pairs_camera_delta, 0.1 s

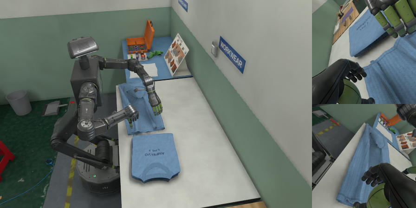R -168 132 1604, 3 78 62, -7 -62 78, 52, tips 15 13 124, 21 81 125, 4 80 126, -13 80 122, -28 83 109. L -10 53 1701, 16 75 64, -29 -59 76, 52, tips 15 -14 124, 21 -80 125, 4 -80 125, -12 -81 121, -27 -83 109. Base. Camera 1173, -2 -79 -61

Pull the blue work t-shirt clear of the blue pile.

R: position x=-5 y=+1 z=+3 rotation rx=-0.8 ry=-3.1 rz=-2.0 grip=-1 thumb thumb_x=+0 thumb_y=+0 thumb_z=+0 ring ring_x=+0 ring_y=+0 ring_z=+0 little little_x=+0 little_y=+0 little_z=+0 | L: position x=+14 y=+17 z=-20 rotation rx=-0.2 ry=+1.6 rz=+0.4 thumb thumb_x=+0 thumb_y=+0 thumb_z=+0 index index_x=+0 index_y=+1 index_z=+0 middle middle_x=+0 middle_y=-1 middle_z=+0 ring ring_x=+0 ring_y=+0 ring_z=+0 little little_x=-1 little_y=+0 little_z=+0 | base forward=+0 left=+0 turn_left=+0.0
